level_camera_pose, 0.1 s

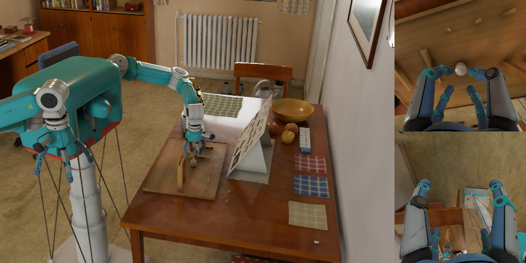R -361 639 959, -1 100 0, -45 -1 89, 126, tips 0 -73 123, 72 0 123, 0 72 123, -72 0 123. L 1 1005 1629, -1 100 0, 35 1 -94, 41, tips 0 27 123, 27 0 123, 0 -27 123, -27 0 123. Base. Camera 1847, 1 48 88, 100 -2 0
R410660490499600500455499589126t500500500i500500500m500500500r500500500 L500751657499600500535501406041t500500500i500500500m500500500r500500500 B500500500

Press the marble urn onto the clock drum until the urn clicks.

L500752657499600500534501406041
